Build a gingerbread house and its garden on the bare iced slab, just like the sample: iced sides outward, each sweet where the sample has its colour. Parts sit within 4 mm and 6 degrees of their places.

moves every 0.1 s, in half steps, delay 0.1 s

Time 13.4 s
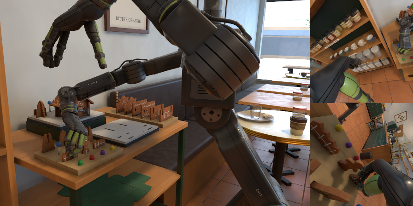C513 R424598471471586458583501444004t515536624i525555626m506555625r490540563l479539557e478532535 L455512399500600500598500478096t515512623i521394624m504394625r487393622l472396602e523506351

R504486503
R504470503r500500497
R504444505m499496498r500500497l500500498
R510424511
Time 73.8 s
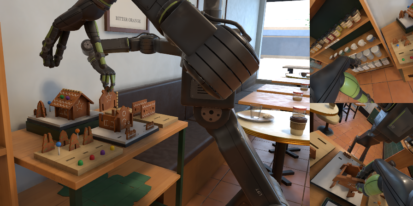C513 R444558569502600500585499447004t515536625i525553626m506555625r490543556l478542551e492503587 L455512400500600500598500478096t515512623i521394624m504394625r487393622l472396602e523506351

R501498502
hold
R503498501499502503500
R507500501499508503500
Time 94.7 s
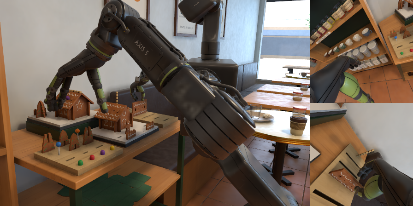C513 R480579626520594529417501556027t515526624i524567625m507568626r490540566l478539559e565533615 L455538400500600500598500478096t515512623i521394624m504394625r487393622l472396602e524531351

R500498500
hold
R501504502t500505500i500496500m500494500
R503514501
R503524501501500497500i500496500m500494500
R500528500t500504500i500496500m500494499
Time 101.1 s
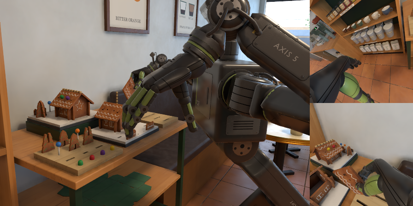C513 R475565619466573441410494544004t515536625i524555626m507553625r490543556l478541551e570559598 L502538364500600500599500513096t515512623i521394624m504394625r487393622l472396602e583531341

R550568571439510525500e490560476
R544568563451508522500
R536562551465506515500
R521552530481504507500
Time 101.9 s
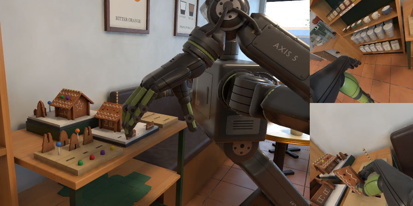C513 R486584633451536421415497552004t515536625i524555626m507553625r490543556l478541551e565571594 L502538364500600500599500513096t515512623i521394624m504394625r487393622l472396602e583531341

hold
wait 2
R497496499
R497496499500498500500t500511497m499494498
hold
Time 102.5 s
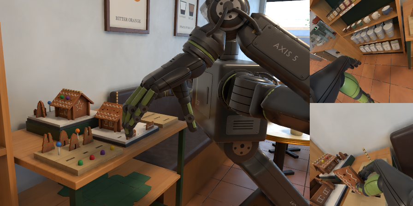C513 R486584633451537421414498552004t515536625i524555626m507553625r490543556l478541551e564570594 L502538364500600500599500513096t515512623i521394624m504394625r487393622l472396602e583531341

hold
hold
R496500497497500504500
R496506497492498511500
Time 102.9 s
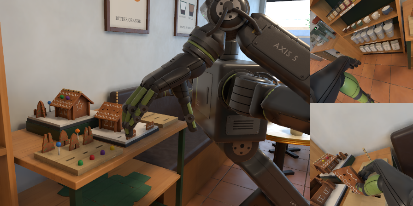C513 R486584633451536420414497551004t515536625i524555626m506553626r490543556l478541551e564571594 L502538364500600500599500513096t515512623i521394624m504394625r487393622l472396602e583531341

R495510498488498517500
R496512500491498513500
R497510499
R499508498
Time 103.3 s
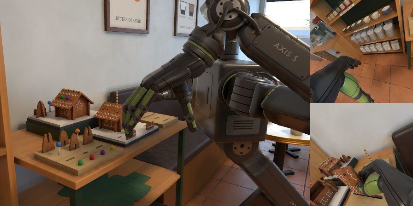C513 R485586633450526418414493550004t515536625i524555626m506553626r490543556l478541551e560573593 L502538365500600500599500513096t515512623i521394624m504394625r487393622l472396602e583531341

R499506498
R499508498
R499508498
R499508498
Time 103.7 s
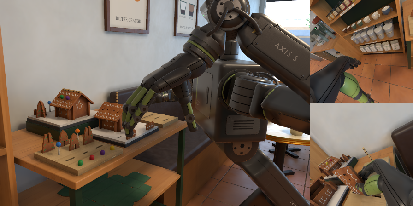C513 R485588633450526418414493550004t515536625i524555626m506553626r490543556l478541551e559574593 L502538364500600500599500513096t515512623i521394624m504394625r487393622l472396602e583531341

R497508499
R497508499
R499506498
R499504498t499511496i499495498
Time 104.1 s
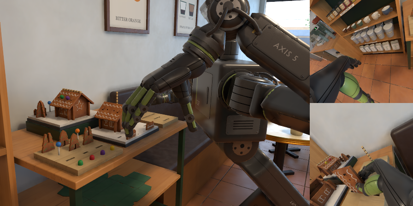C513 R485590633450526418414493550004t515536625i524555626m506553626r490543556l478541551e558574593 L502538364500600500599500513096t515512623i521394624m504394625r487393622l472396602e583531341

hold
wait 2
Rt498496500i500502500m501502500
Rt497492501
Rt497491501i500505501
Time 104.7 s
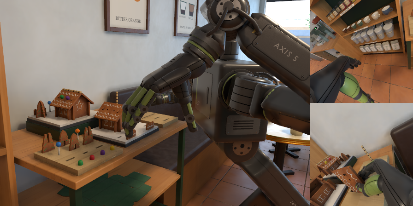C513 R485591633450526418414493550006t515534625i524556625m506554626r490543556l478541551e558574593 L502538364500600500599500513096t515512623i521394624m504394625r487393622l472396602e583531341

Rt497489501i500505501m501505502
Rt497489501i500505501m500505502
Rt497488501i500505501m500505502
Rt497488500i500505501m499505502
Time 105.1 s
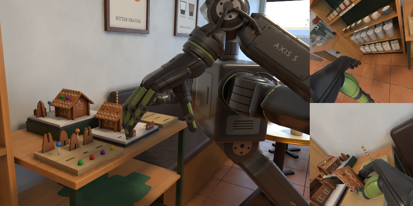C513 R485591633450526418414493550024t511521626i524562626m507559627r490543556l478541551e558574593 L502538364500600500599500513096t515512623i521394624m504394625r487393622l472396602e583531341

Rt498488500i499505501m499505502
Rt498488499i499505501m499505502
Rt498488499i499505501m499505502
Rt498488498i499505501m499504501
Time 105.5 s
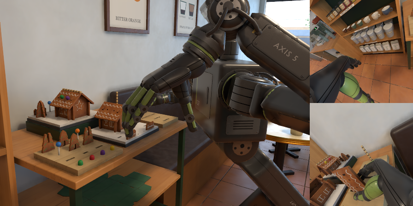C513 R485591633450526418414493550045t508507626i523568628m506565630r490543556l478541551e558574593 L502538364500600500599500513096t515512623i521394624m504394625r487393622l472396602e583531341

Rt498488498i499505501m499503501
R501500502t498488497i499505500m499503500
R511500519t498490497i499505500m499503500
R523492538502500499500t499491497i499505500
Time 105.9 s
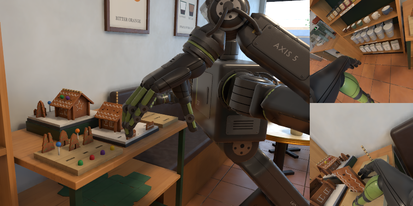C513 R486591634450526418414493550064t506492623i522574629m505569631r490543556l478541551e557572594 L502538364500600500599500513096t515512623i521394624m504394625r487393622l472396602e583531341

R531458540509498496500i499505500m500503500
R532432533520494490500i499505500m500504500
R531454518537486480500i500505500
R529494504553476472500i500505500m500504500
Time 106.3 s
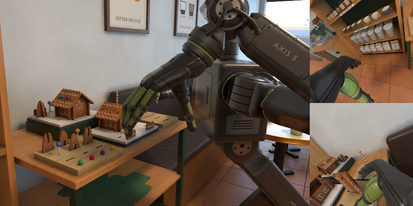C513 R493582642454538420412492547077t505485621i520580629m504573631r490543556l478541551e557560600 L502537365500600500599500513096t515512623i521394624m504394625r487393622l472396602e583531341

R529522499560470468500i500505500m500504500
R532536502560466468500i500505500m500504501
R538538506559462466500i500505500m500504501
R543536510557460466500i500505499m500504500
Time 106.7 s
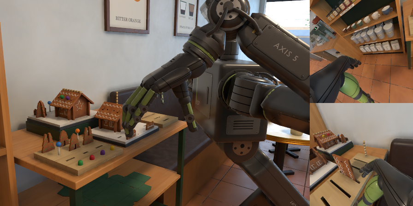C513 R502589644485578439402499522083t505485621i521587629m504578631r490543556l478541551e560553602 L502538364500600500599500513096t515512623i521394624m504394625r487393622l472396602e583531341

R545530516553458467500
R548524521551456468500m500503500
R548516525550454466500i500502500m500504500
R550508529547452464500
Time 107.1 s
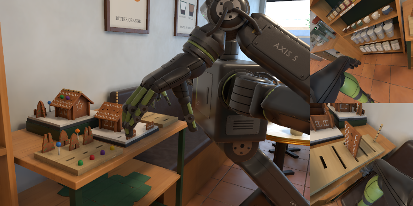C513 R515596650522595476402521492085t505485621i520587629m504582631r490543556l478541551e564547603 L502538365500600500599500513096t515512623i521394624m504394625r487393622l472396602e583531341

R549500532541450462500m500503500
R545494533541448462500i500502500m500503500
R540484536539446461500i500503500
R538476537535448458500m500503500
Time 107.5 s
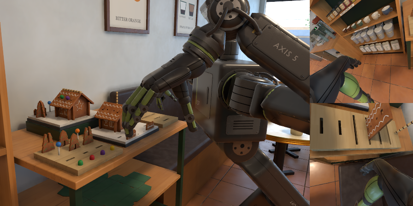C513 R527596660549585521421553469088t505485621i521590628m504586631r490543556l478541551e566541603 L502538365500600500599500513096t515512623i521394624m504394625r487393622l472396602e583531341

R532468533533448457500
R525460532530446456500i500505499m500503499
R518454531528446453500i500505499
R510450529527448451500i500505499m500503499
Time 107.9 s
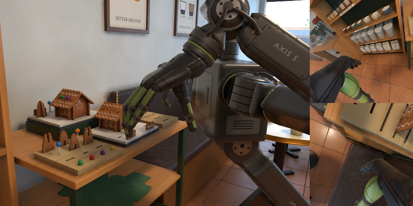C513 R534587669556557560460582460092t505485621i521594628m504589631r490543556l478541551e568535603 L502538365500600500599500513096t515512623i521394624m504394625r487393622l472396602e583531341

R501448524525450450500i500505499m500504500
R494444519522450449500i500504499m500504500
R484442512522450449500m500504499
R478442504521450447500i500502499m500503499
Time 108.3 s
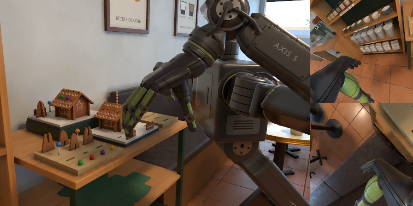C513 R533574676542524588509595470096t505485621i521600626m504593630r490543556l478541551e568528603 L502538365500600500599500513096t515512623i521394624m504394625r487393622l472396602e583531341

R470444497520452446500i501502499m500503499
R460446491520452446500m500504499e499478498
R450450480519452444500i500502499m500504499
R445454469519454444500m500504499
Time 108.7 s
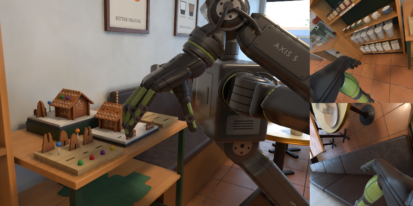C513 R524560676510499599554584495096t505485621i521598627m504597629r490543556l478541551e567522603 L502538364500600500599500513096t515512623i521394624m504394625r487393622l472396602e583531341

R440464456519454444500i500502499m500504499
R437474444519452444500m500504499
R433484431517452443500i500502500m500504499
R434496419515452444500m500504499e486478498
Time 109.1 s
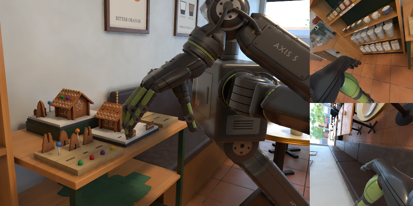C513 R509553665471490595580552530096t505485621i521595627m504602628r490543556l478541551e565515602 L502538364500600500599500513096t515512623i521394624m504394625r487393622l472396602e583531341

R436512406514452446500m500504499e482486500
R443524397511452450500i500504499m500504499e480486501
R454540393507454454500i500505499m500504499e474490502
R466554394502458459500m500504499e473498504
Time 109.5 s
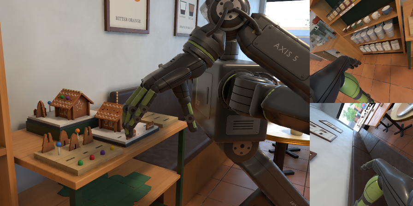C513 R495557643437501577577515563096t505484621i521599626m504607627r490543556l478541551e561512602 L502538364500600500599500513096t515512623i521394624m504394625r487393622l472396602e583531341

R476570405498466465500i500502499m500504499
R480584423496472473500m500503499
R482588453497482484500m500503499
R483582479498490492500i500502500m500502499
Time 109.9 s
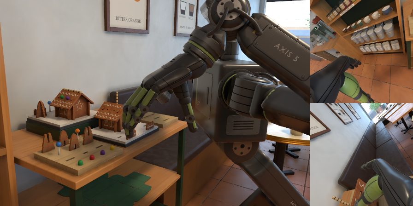C513 R489574624422519560561499579096t505484621i521599626m504611625r490543556l478541551e550518605 L502538364500600500599500513096t515512623i521394624m504394625r487393622l472396602e583531341

R483558497500496496500
R482532504
R487512504i501505499
R495502503
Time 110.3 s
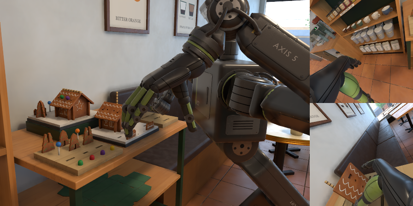C513 R485586623421521557558497581096t505485621i521601626m504613625r490543556l478541551e544524605 L502538364500600500599500513096t515512623i521394624m504394625r487393622l472396602e583531341

R498498501500498500500i501505499
R500498500i500502499
Ri500502499
Ri500505498
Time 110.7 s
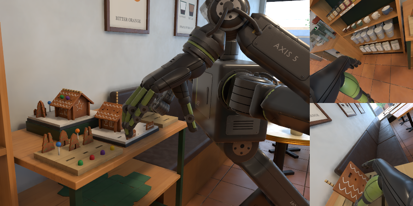C513 R485586623420521557558497582096t505485621i522605624m504613625r490543556l478541551e545524605 L502538364500600500599500513096t515512623i521394624m504394625r487393622l472396602e583531341

hold
hold
R498500501i500502499
hold
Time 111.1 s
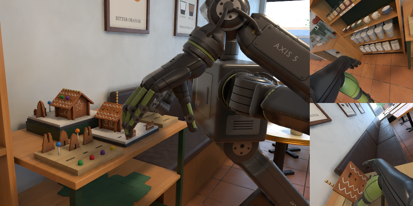C513 R485586623421521557558497582096t505485621i522610622m504613625r490543556l478541551e545524605 L502538364500600500599500513096t515512623i521394624m504394625r487393622l472396602e583531341

hold
Ri500499500
hold
R497498499i500499501
R494498501i500498501
R490498503i500499501
R489498505i500503499
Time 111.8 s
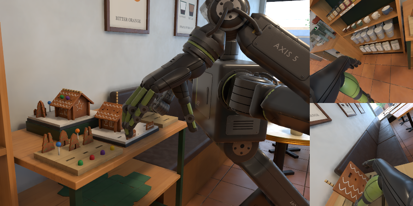C513 R485586624421521557558497582096t505485621i522609623m504613625r490543556l478541551e544524605 L502538364500600500599500513096t515512623i521394624m504394625r487393622l472396602e583531341

R487498506i500503499
R487498506i500503499
R489498505i500502499
R493498504
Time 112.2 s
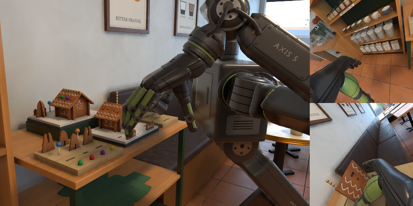C513 R482585625421521557558497582096t505485621i522612622m504613625r490543556l478541551e544524605 L502538364500600500599500513096t515512623i521394624m504394625r487393622l472396602e583531341

R495500503
hold
hold
R497498499
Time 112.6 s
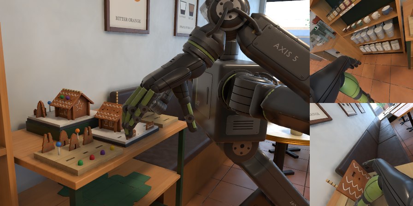C513 R481585626421521557558497582096t505485621i522611622m504613625r490543556l478541551e544525605 L502538364500600500599500513096t515512623i521394624m504394625r487393622l472396602e583531341

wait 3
Rt510508504i502490504m502488501r500497510l501498509
hold
hold
Rt503505501i500495501m501496500l500500502
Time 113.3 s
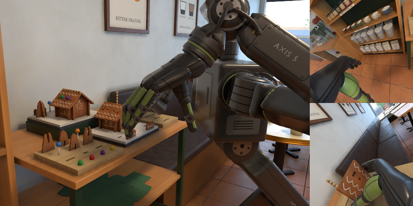C513 R481585626421521557558497582096t513490624i524603625m506602626r490540564l479539559e544525605 L502538364500600500599500513096t515512623i521394624m504394625r487393622l472396602e583531341

Rt501500500i500501500m500496500
Rm500496500
Rt501506502i500498501m500499500
Rt501514503i500494501m500497500r500501498l500500498
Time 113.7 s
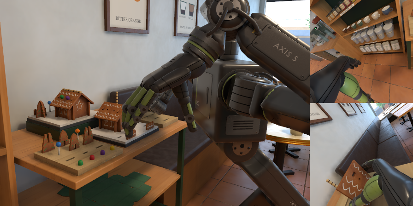C513 R481585626421521557558497582096t514489623i524604625m506600625r490540566l479539560e544525605 L502538364500600500599500513096t515512623i521394624m504394625r487393622l472396602e583531341

Rt501519503i500492502m500495500r500500497
Rt500517503m500493501l501500497
Ri500492502m500491500r500500497
R499490498t500514502r500500497l501501497
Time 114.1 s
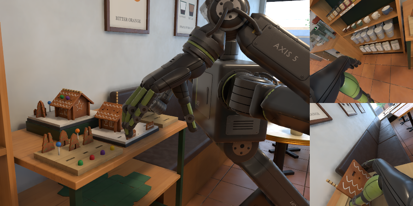C513 R481585626421521557558497582093t515494625i524603625m506601625r490540563l479539557e544525605 L502538364500600500599500513096t515512623i521394624m504394625r487393622l472396602e583531341

R499472498
R496448502500502500500r500500497l500500498
R495424507500504500500m500492501l500500498e542462495
R501404515494510505500e560456491
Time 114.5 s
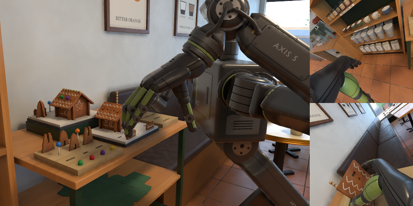C513 R481578626421522558559497581093t514493624i524601626m506600625r490540560l479540554e550519605 L502538364500600500599500513096t515512623i521394624m504394625r487393622l472396602e583531341

R516394523485518514500i499493502r500501498l500501498e577456484
R532410529474526524500
R547452533463536534500
R552490533457542539500r499501499l500501499
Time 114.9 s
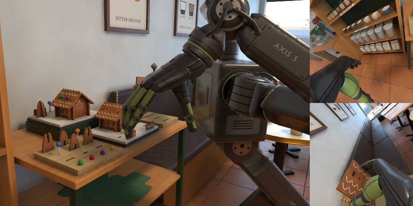C513 R487558632429521567570519569093t514493624i524602626m506601626r490541557l479541552e565512601 L502538364500600500599500513096t515512623i521394624m504394625r487393622l472396602e583531341

R548518525455544540500
R543534515455542540500e533526495
R536542505454542538500r500501499e532532498
R530546494452542539500
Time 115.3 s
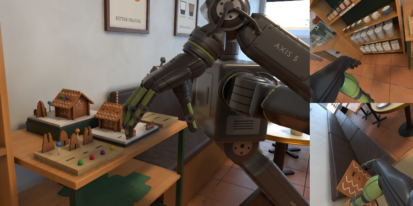C513 R498563637445527579574560531093t514493624i524602626m506601626r490541557l478542552e573517600 L502538364500600500599500513096t515512623i521394624m504394625r487393622l472396602e583531341

R522548485451542537500
R513550476451540535500
R505550469449540536500e514532497
R497546462449540536500e514536497
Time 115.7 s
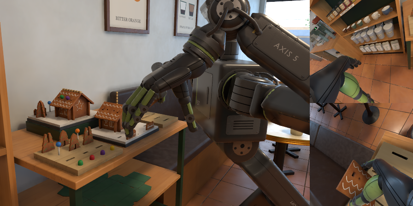C513 R504575633461543581555582483093t514494624i524602625m506601626r490542556l478542551e577523600 L502538364500600500599500513096t515512623i521394624m504394625r487393622l472396602e583531341

R487542455448540534500e511536499
R479536448444538532500
R472528443443536530500
R466520439443536530500
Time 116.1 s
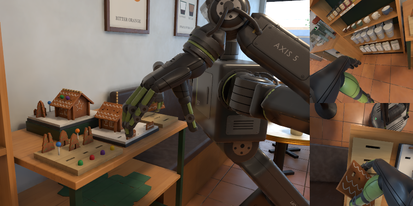C513 R501585622470566569521575437093t514494624i524602625m506601626r490542556l478542551e579530599 L502538364500600500599500513096t515512623i521394624m504394625r487393622l472396602e583531341

R460512437441534529500e504536498
R455502435437532526500e500536500
R450490433436530525500e494534501
R447480433435528523500e494532501
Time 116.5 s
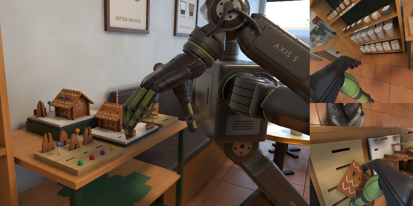C513 R492589607469585542486540409093t514493624i524602625m506601626r490542556l478542551e578537600 L502538364500600500599500513096t515512623i521394624m504394625r487393622l472396602e582531341

R445470433435526521500e489534501
R447460437434524519500
R446450440431520518500
R449446445430516516500
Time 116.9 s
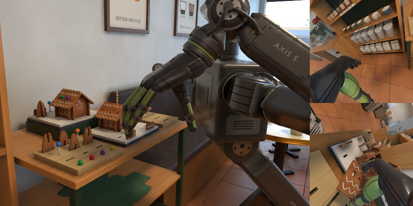C513 R480582591460591504465488407093t514493624i524602625m506601626r490542556l478542551e576544600 L502538364500600500599500513096t515512623i521394624m504394625r487393622l472396602e583531341

R451442450429514515500
R455456453436510511500
R461486457451506509500
R469512464468504507500
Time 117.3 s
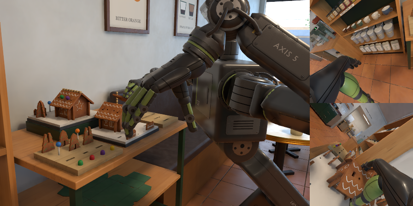C513 R469571579450579465460443428093t514493624i524602626m506601626r490542556l478542551e571551600 L502538364500600500599500513096t515512623i521394624m504394625r487393622l472396602e583531341

R480526472
R489526483496500502500
R496514491
hold
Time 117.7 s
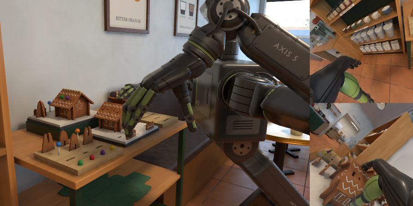C513 R465576574447573457461434435093t514493624i524602626m506600626r490542556l478542551e569554600 L502538364500600500599500513096t515512623i521394624m504394625r487393622l472396602e583531341

hold
R498498501
R497500499499498498500
R496504497
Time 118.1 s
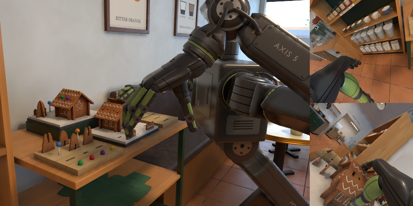C513 R465576574448573457461434435093t514493624i524602626m506600626r490542556l478542551e569554600 L502538364500600500599500513096t515512623i521394624m504394625r487393622l472396602e583531341

R495506494499498498500
R495508494
R495508494
R495506494
